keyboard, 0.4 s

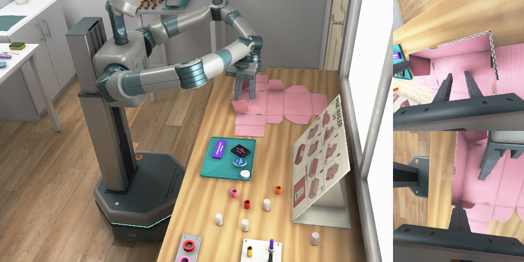R 110 1008 1574, -13 99 3, 97 14 -21, 0. L 194 1079 1682, -8 89 -45, 19 46 87, 38. Base. Camera 1104, -5 60 80, 100 8 0

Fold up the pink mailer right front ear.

R> a6 r21 w1 l2 L> z3
